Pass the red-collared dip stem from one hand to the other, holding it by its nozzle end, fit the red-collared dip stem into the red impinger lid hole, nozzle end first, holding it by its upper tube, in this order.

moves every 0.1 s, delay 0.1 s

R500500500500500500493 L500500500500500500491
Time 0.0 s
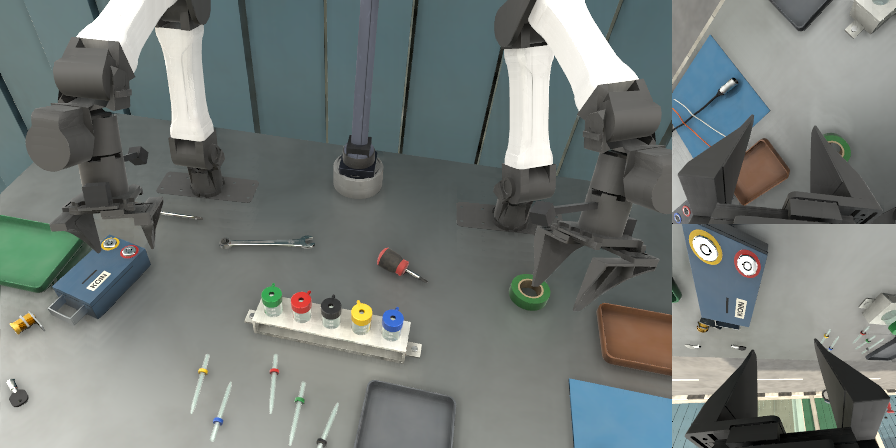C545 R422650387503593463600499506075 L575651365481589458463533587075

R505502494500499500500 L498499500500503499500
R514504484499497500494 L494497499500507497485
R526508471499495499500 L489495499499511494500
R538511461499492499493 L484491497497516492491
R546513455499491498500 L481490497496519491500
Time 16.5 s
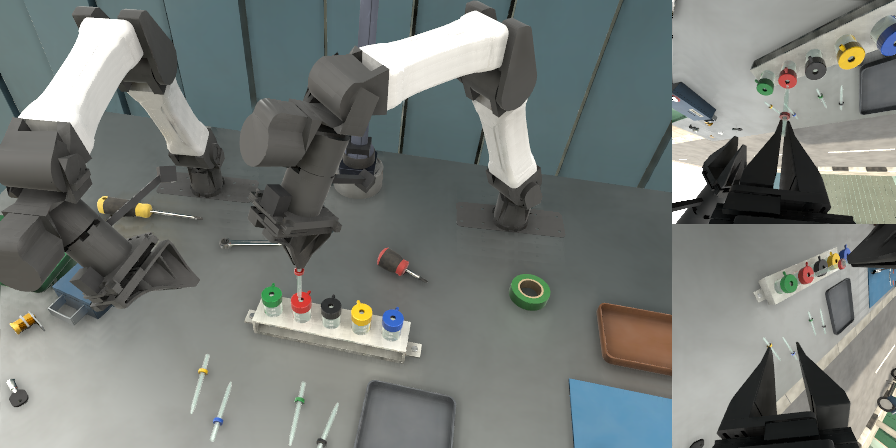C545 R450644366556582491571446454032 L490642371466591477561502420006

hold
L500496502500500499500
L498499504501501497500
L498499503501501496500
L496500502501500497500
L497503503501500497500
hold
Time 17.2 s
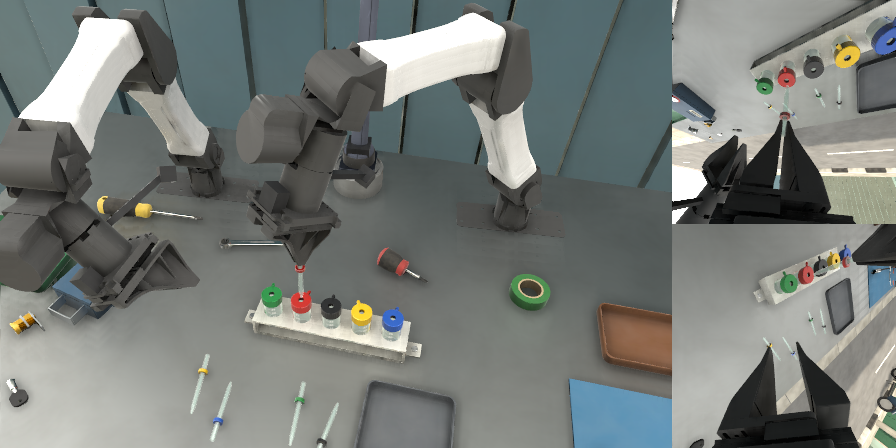C545 R450644366556582491571446454032 L489640371469592477560501420006

hold
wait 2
L499501502500500500500
L499500503499500501500
L499502504
L500505504
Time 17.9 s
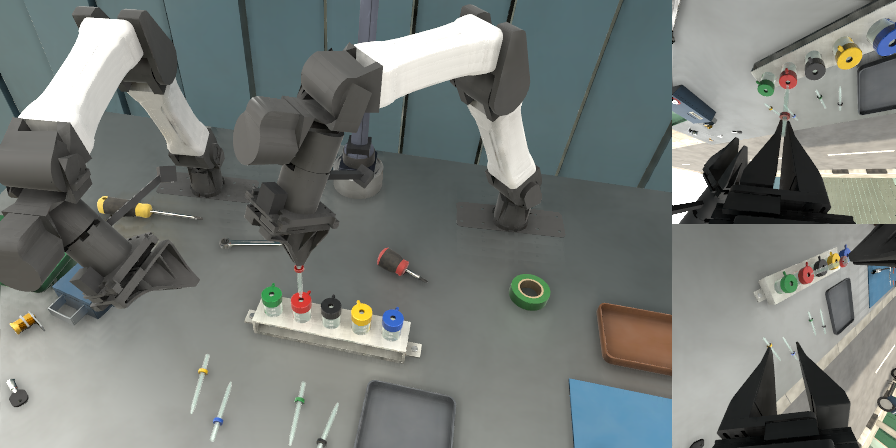C545 R450644366556582491571446454032 L489641372469592478560501420006

L501505502
L500503501
L500500501
hold
L500497501
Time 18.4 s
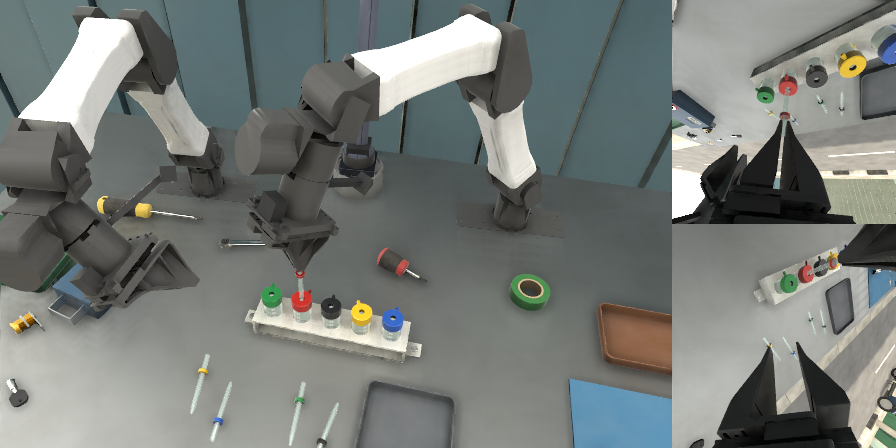C545 R450644366556582491571446454032 L489645372469593478560501420006

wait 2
L501500501
L501505501
L502512499499499501500
L502518497
L502521497499499501500
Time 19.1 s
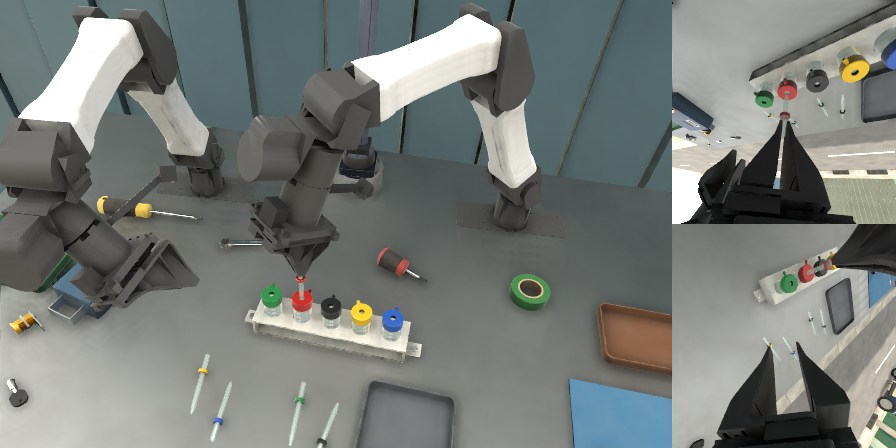C545 R450644366556582491571446454032 L490648372469592478560501420006

L502521497
L502517497
L502512498
L502506498
L502503498
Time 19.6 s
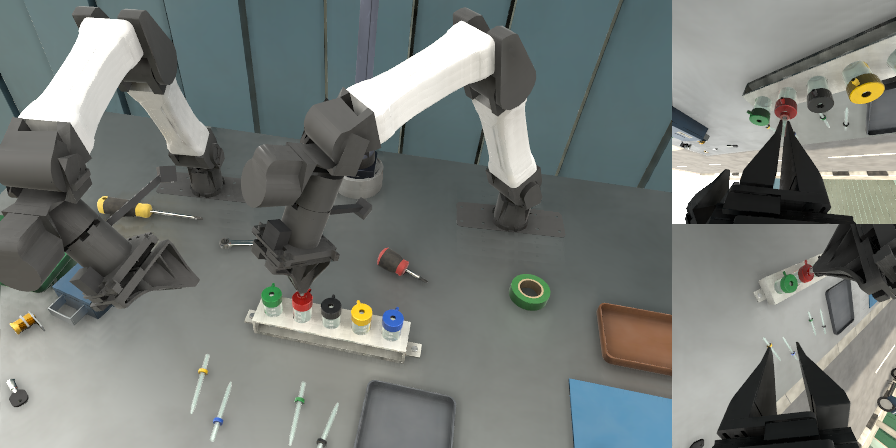C545 R450644366556582491571446454032 L490657372469592477560501420006

hold
hold
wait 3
L505500501501499500528
hold
hold
